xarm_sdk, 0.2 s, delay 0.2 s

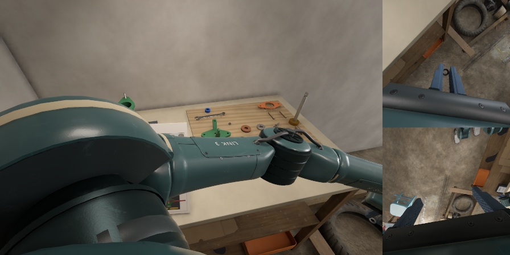R 356 -382 429, 0 0 -100, 0 100 0, 110. L 618 -35 106, 34 5 -94, 15 -99 0, 14. Base. Head 54 40. Camera 78 69 616, 45 62 -64, 81 -58 0
right.set_servo_cartesian([356.1, -382.4, 428.7, 179.9, 0.1, -180.0])
right.set_gripper_position(850)
left.set_servo_cartesian([617.7, -35.0, 106.2, -180.0, -20.0, 8.6])
left.set_gripper_position(107)
base.move(0.0, 0.0, 0.0)
head.move(54.4, 40.1)

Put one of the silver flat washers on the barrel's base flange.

right.set_servo_cartesian([356.7, -382.3, 428.7, 180.0, 0.0, -180.0])
left.set_servo_cartesian([618.2, -35.1, 105.9, -180.0, -19.9, 8.6])
left.set_gripper_position(79)
base.move(-46.0, 39.2, -5.9)
head.move(54.3, 40.1)
